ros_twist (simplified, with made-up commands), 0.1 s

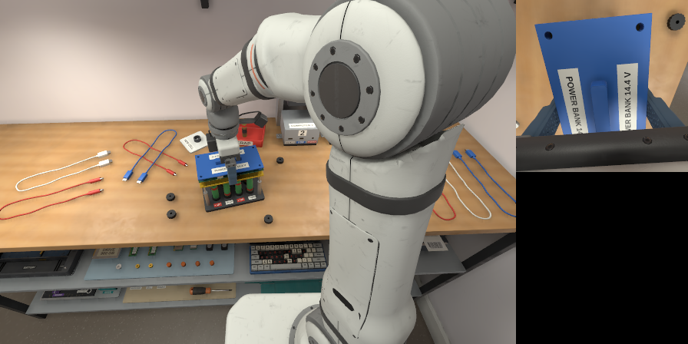R 446 221 112, 1 0 -100, -97 -25 -1, 90. Base. Camera 3 149 582, 67 -1 -74, -1 -100 0

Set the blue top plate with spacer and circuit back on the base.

twist: {linear: {x: 0.000, y: -0.002, z: -0.023}, angular: {x: 0.00, y: 0.00, z: 0.00}}
gripper: {position: 0.082}
cmd_vel: {linear: {x: 0.000, y: 0.000}, angular: {z: 0.00}}
